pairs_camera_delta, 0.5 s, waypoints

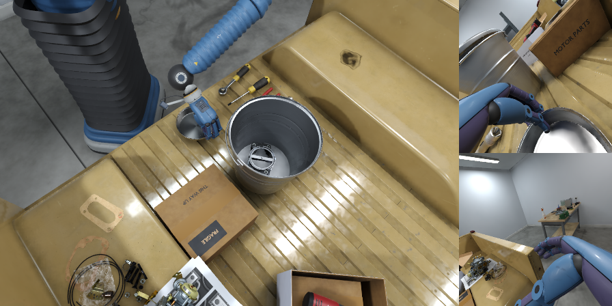R -689 -254 612, 70 64 30, -52 75 -41, 116, tips 15 -27 139, 23 111 142, 6 111 142, -11 111 137. L -80 -67 1119, 12 58 80, -69 -53 49, 2, tips 15 -28 144, 24 -44 142, 6 -46 141, -10 -44 137. Camera 1016, 6 -43 -90

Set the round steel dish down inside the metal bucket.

R: position x=+0 y=+0 z=+0 rotation rx=+0.0 ry=+0.0 rz=+0.0 | L: position x=+3 y=-14 z=-31 rotation rx=+8.1 ry=-7.1 rz=+3.9 grip=-2 thumb thumb_x=+3 thumb_y=-31 thumb_z=-4 index index_x=-6 index_y=+16 index_z=-8 middle middle_x=-1 middle_y=+8 middle_z=-3 ring ring_x=+0 ring_y=+4 ring_z=-2
